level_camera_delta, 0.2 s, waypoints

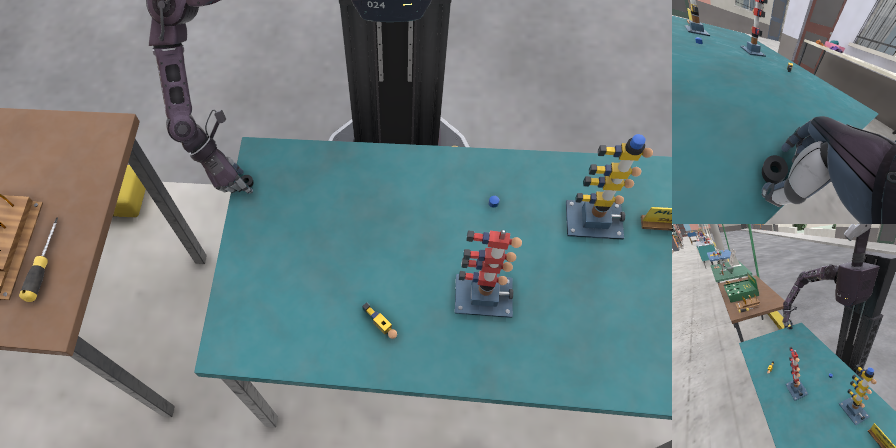R -332 1376 827, 35 92 17, 43 0 -90, 30, tips 13 10 104, 13 69 106, 5 36 62, -8 34 55, -18 33 50. Base. Camera 1394, -7 89 45, 100 8 0

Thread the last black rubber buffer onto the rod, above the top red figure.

R501504501500500500483t500511500i500489500m500500500r500500500l500500500 B500500500
